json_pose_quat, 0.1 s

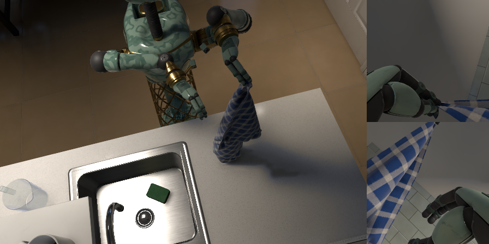R 453 82 1314, 66 24 -72, 70 16 70, 36, tips 13 15 105, 17 63 105, 3 64 105. L 478 204 1488, 76 35 -55, -64 30 -70, 0, tips 11 -38 104, 19 -41 105, 3 -38 105. Camera 874 36 2182, -42 -1 -91, 21 97 -11
{"right": {"position": [0.453, 0.082, 1.314], "rotation": [0.202, 0.565, 0.734, 0.318], "gripper": 0.036, "thumb": [0.013, 0.015, 0.105], "index": [0.017, 0.063, 0.105], "middle": [0.003, 0.064, 0.105]}, "left": {"position": [0.478, 0.204, 1.488], "rotation": [0.458, -0.577, 0.663, -0.132], "gripper": 0.000, "thumb": [0.011, -0.038, 0.104], "index": [0.019, -0.041, 0.105], "middle": [0.003, -0.038, 0.105]}}

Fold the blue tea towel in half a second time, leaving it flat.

{"right": {"position": [0.436, 0.046, 1.296], "rotation": [0.111, 0.592, 0.739, 0.301], "gripper": 0.040, "thumb": [0.013, 0.013, 0.105], "index": [0.017, 0.065, 0.105], "middle": [0.003, 0.066, 0.105]}, "left": {"position": [0.476, 0.201, 1.490], "rotation": [0.459, -0.577, 0.663, -0.131], "thumb": [0.016, -0.067, 0.089], "index": [0.015, -0.020, 0.094], "middle": [0.005, -0.029, 0.099]}}
